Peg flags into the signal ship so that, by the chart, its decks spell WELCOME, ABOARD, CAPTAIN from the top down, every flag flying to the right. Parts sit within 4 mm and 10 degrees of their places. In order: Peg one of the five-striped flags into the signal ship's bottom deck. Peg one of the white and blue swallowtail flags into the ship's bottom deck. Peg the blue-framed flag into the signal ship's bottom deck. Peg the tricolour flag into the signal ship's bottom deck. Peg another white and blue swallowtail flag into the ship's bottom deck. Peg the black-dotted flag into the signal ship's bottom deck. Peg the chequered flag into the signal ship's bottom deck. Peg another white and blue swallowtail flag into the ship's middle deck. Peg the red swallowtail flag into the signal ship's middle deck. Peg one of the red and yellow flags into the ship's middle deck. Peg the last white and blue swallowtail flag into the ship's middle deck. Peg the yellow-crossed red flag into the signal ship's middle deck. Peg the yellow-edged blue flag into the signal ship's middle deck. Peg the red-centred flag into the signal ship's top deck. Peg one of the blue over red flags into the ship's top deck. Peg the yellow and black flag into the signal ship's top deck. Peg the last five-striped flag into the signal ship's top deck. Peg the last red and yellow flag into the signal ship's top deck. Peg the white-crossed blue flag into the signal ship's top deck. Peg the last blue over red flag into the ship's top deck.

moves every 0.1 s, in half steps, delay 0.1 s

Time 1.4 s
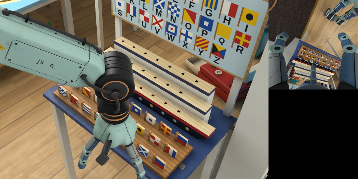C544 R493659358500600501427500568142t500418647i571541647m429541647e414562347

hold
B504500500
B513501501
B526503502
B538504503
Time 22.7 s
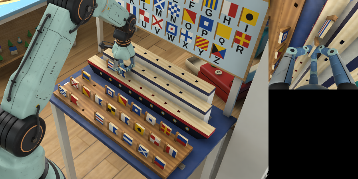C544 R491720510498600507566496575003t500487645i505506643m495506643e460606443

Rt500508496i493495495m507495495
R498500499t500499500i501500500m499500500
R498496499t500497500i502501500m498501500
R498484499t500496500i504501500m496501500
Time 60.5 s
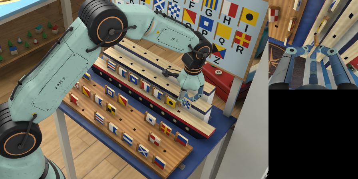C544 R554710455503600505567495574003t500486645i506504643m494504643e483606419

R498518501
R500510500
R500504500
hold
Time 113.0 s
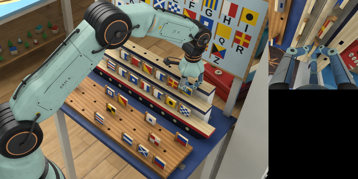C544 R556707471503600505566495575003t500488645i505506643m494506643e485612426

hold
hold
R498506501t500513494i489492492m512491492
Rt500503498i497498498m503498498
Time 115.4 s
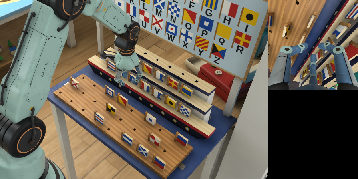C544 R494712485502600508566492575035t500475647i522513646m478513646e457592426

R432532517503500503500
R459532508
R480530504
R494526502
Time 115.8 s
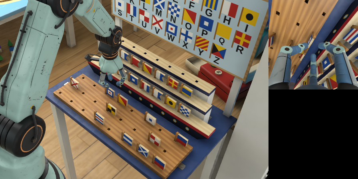C544 R480720488501600510566492575035t500475647i522513646m478513646e453593430

R500518500
R502512499
hold
hold
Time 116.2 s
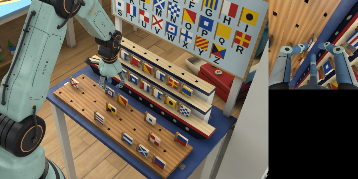C544 R480723488501599510566492575035t500475647i522513646m478513646e454595432

hold
R500512500t500506500i495497500m504497500
R500526500t500512500i490494500m509494500
R500528500t500512500i490494500m509494500
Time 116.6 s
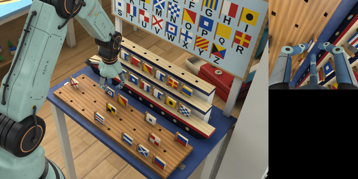C544 R480726488501599510566492575025t500480647i518510647m482511646e455596433

R500522500t500505500i496497500m508495500
R500514500i496497500m504498500
R501510502t500505498i495497498m504498498
Rt500513494i486492492m512493492
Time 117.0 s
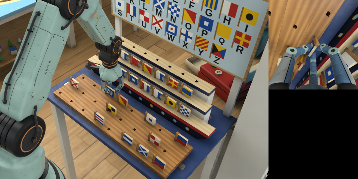C544 R480729488501599510566492575012t500485647i512507647m488507647e456598435

Rt500519490i480488485m519488486
Ri484489488m515489489
R502498499i489490491m511490492
R502488499t500516491m510490492
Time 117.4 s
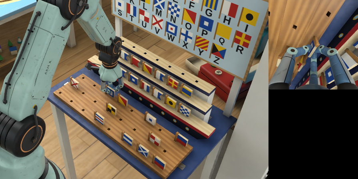C544 R480729488501600510566492575004t500487646i506506644m494506643e456598436

R502474499i490489492
R502458499
R502448501m509489492
R503440510t500518490
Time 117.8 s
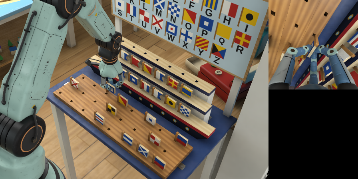C544 R481723488501599510566492575004t500487646i506505644m494506643e455595433

R506436525
R513434548498500499500
R519432569t500517490i491488492m509489493
R523434581498500499500
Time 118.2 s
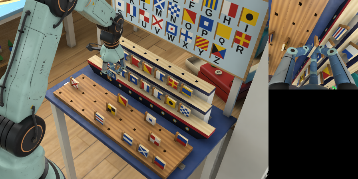C544 R483706498501600509566492575003t500487646i506505644m494505643e452592430

R524436585498500499500
R523438587498500499500
R522444585t500518490i492488493m508489493
R524454585499500498500
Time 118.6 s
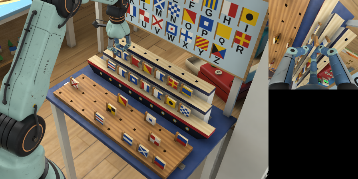C544 R488694515502600507566493575003t500487646i506505644m494505643e453597436

R523468583499500498500
R523482583498502499500
R522494577i493488493m507489494
R516504558499500498500
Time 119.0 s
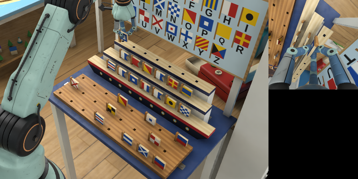C544 R493687533503600505566494574003t500487646i506505644m494505643e457610449

R511508534
R505508515
R501508504t500519489i494488494m506489494
R501508502
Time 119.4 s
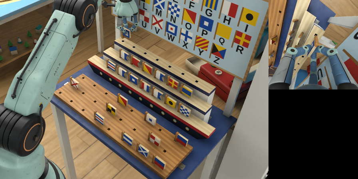C544 R495688539503600505566494575004t500487646i506505644m493505643e459621456

R500508500
hold
Ri495487494m505488495
R500500500
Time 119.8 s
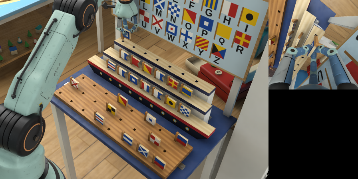C544 R495690539503600505566494575004t500487646i506505644m493505643e459620456

hold
Ri496488495m504489495
R500504500
R501510502500502500500i497488495
R501512502
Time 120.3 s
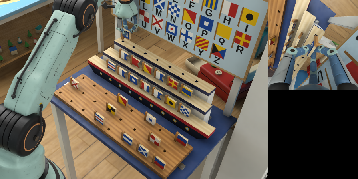C544 R495690539503600505566494575004t500487646i506505644m493505644e459621456

R500512500501502502500i498488496m503489496
R500512500
R502510501
R502510501
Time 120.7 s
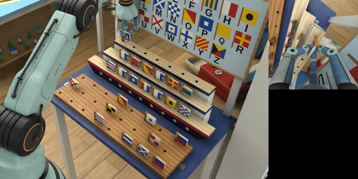C544 R495693539503600506567494574004t500487646i506505644m493505644e459621457

R501514504
R501514504
R502512501
R502510499
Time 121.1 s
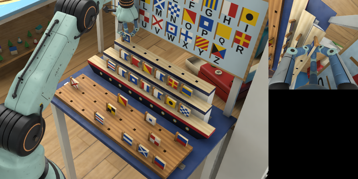C544 R495695540503600505567494574004t500486646i506504644m493505644e460623458

R500508500
hold
hold
Rt500517491i496493497m504494497
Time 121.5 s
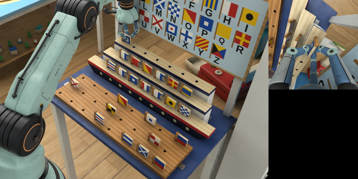C544 R495696540503600506567494574004t500487646i506505644m493505644e460623458

R498504501t500508496i499496498m501496498
R498500501t500499500i501500500m499500500
R498494501t500497500i503501500m498501500
R498482501t500496500i504501500m496502500
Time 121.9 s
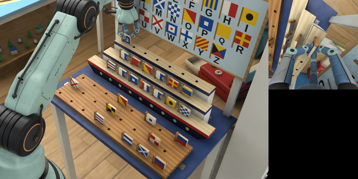C544 R495696540503600506567494574007t500485647i507506644m492506644e460623457

R500470500t500489499i513506501m488505501
R499464498t500490500i514506502m487506502
R499468498t500494500i510505502
R502480487
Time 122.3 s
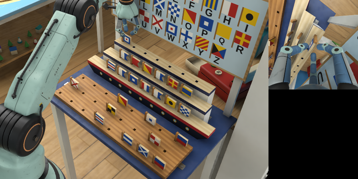C544 R495690540503600506567494574030t500474646i519511645m481511645e459621457

R508492470i502501501m498501501
R516502443502500499500m499500501
R521510418
R523514403
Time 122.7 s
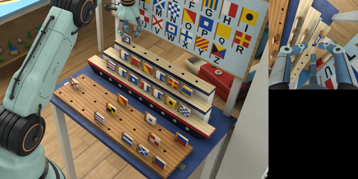C544 R498690528503600507567493574035t500474646i522513647m478513647e459610447

R524516401
R526518400
R524520401501498502500
R524522401
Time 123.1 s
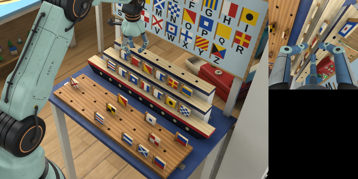C544 R503694506503600508567493574035t500474646i522513647m478513647e459598434

R525522403
R525522403
R524522401
R524522401500500500500
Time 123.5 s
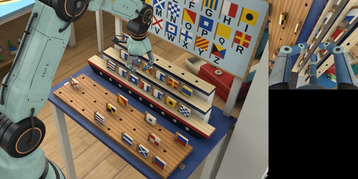C544 R508698487503600508567492574035t500474646i522513647m478513647e459593426

R524524401
R524524401
R524524401
R523522403501498502500
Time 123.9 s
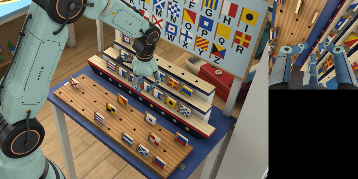C544 R514704462502600509567492574035t500474646i522513647m478513647e459588415

R525522403
R524524401
R524524401
R524524401
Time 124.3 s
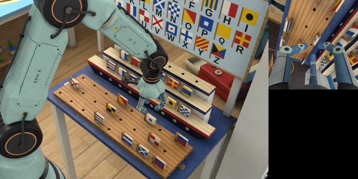C544 R519709443502600509566492575035t500474646i522513647m478513647e460587411

R524524401
R525524403500500500500
R525524403
R523522403
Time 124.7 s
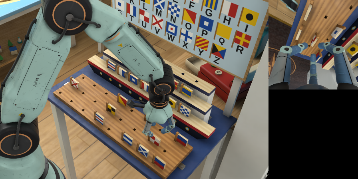C544 R524714421501599510566491575035t500474646i522513647m478513647e465588405

R521522410500500500500
R517522434
R511522461
R503520482
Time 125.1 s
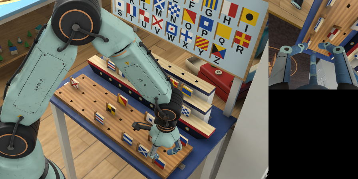C544 R528719404501599511566491575035t500474646i522513647m478513647e471590399

R501518496
R500514500
R501508502
R498504501
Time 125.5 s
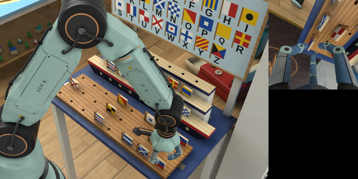C544 R529723403502599510566491575035t500474646i522513647m478513647e475592399

R500502500
hold
R500500500
R498502501t500506500i495497500m505497500
R498514501t500512500i490494500m510494500
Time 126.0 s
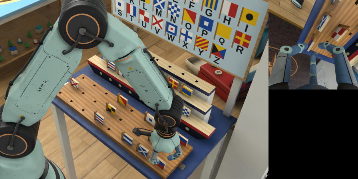C544 R529723403502599510566491575033t500475646i521512647m479512647e475592399

R500526500t500512500i489494500m511494500
R502526499t500502499i496498498m504498498
R500520500t500509496i488493494m512493494
R500514500t500516492i481488487m519488487
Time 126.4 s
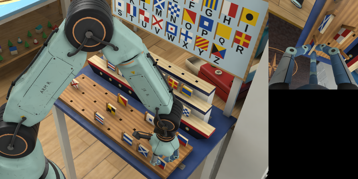C544 R529728403501599510566492575013t500484646i512507646m488507646e478594399

R500508500t500520489i477486483m523486483
Ri482487486m518487486
R501504502
hold
R502502501i483486487m516486487
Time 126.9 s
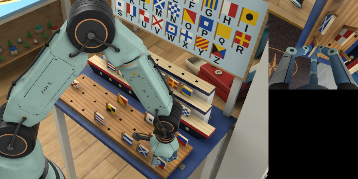C544 R528729403501600510566492575003t500488645i505506643m494506643e479595399

R502492499
R502480499
R502468499
R501462502
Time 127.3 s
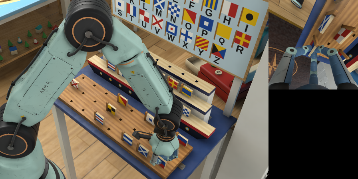C544 R529726403501600510566492575003t500487645i505506644m494506643e478594399

R498458513
R494458529
R490458557t500519489i485486486
R487458581498500501500
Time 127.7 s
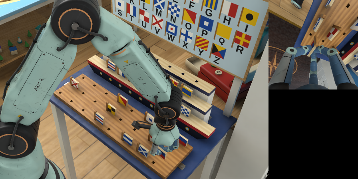C544 R527716410502599510566491575003t500487645i505505643m494505643e469589401

R485460595
R484464599
R482468600500500500500
R482470600i485486487m515486487
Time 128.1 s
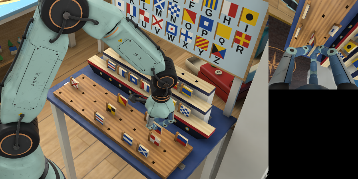C544 R524708431502600508566492575003t500487645i505505643m494505643e462587406

R482472598500500500500
R484472599
R485472601
R484474599500500500500
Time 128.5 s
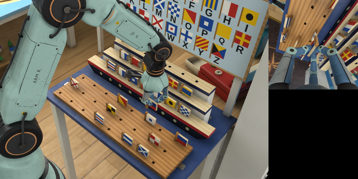C544 R521702450502600508566493575003t500487645i505505643m494505643e460587410

R484474599499500498500i486485487
R482476600
R482476600
R484476599
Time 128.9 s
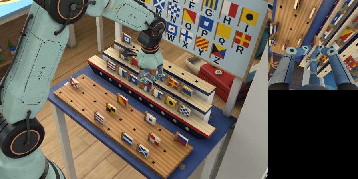C544 R517696472503600507566493575003t500487645i505505643m494505643e459589417

R484476597500500500500
R482478600m514486488
R482482600
R484484599
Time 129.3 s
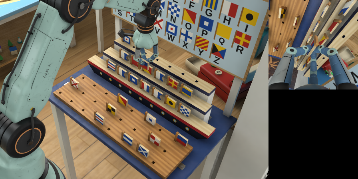C544 R513691494503600506566493575003t500487645i505505643m494505643e461594427

R484488599501502498500i487485488
R484494597499502498500
R484498597
R484502591
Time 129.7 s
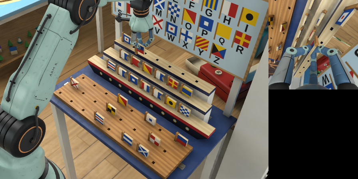C544 R509689515503600505567494574003t500487645i505505643m494505643e462604439

R487504567
R493502540
R497502518
R499502504t500520488i488484488m513485488
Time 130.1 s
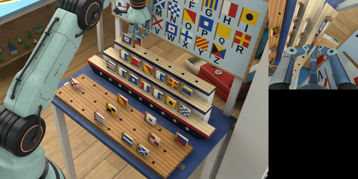C544 R507689528503600505567494574003t500487645i505505643m494505643e463615449

R500502500
R502502499
hold
R500502500
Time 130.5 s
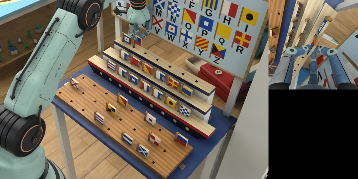C544 R507690528503600506567493574003t500486645i505504643m494504643e464615450

hold
Rt500521488m512486489
hold
R501504502
R501508502500498500500
R501512502t500521487i489484489
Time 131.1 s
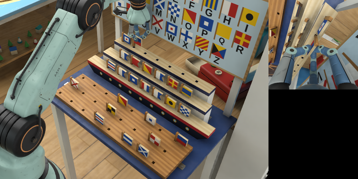C544 R507690529503600506567493574003t500486645i505504643m494504643e464615450

R502512501500498500500
R502510501
R502510501
R501510502m511485490
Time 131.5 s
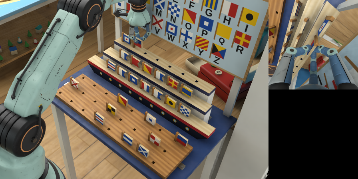C544 R508693529503600506566493575003t500486645i506504643m494504643e464617451

R501512502
R501512502
R502512501
R502510499
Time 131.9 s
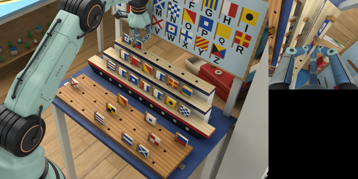C544 R508695529503600506566493575003t500486645i506504643m494504643e464617451

R500506500
Rt500522487i490484490
hold
hold
R498506501t500515492i492492494m508492494
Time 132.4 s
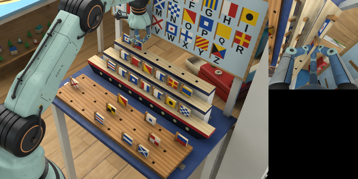C544 R508696529503600506566493575003t500486645i506504643m494504643e464618451

Rt500504499i498497499m502498499
R498504501t500498500i501501500m499501500
R498498501t500496500i503501500m497501500
R498484501t500493499i508504500m493503500
